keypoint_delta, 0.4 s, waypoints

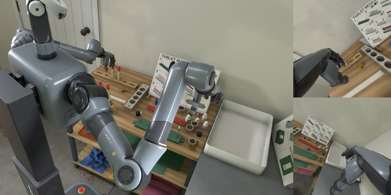R 244 617 695, 0 100 0, 66 0 75, 96, tips 17 -13 122, 29 106 123, 6 107 125, -18 107 121. L -178 924 1359, 3 100 1, -48 2 -88, 36, tips 17 -21 124, 26 -73 125, 6 -73 125, -13 -40 66. Base. Camera 1161, 4 65 76, 100 -7 0

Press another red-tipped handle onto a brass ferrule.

R500500499 L548549654495499498493501499t500500500i500500500m500500500r500500499 B500500500
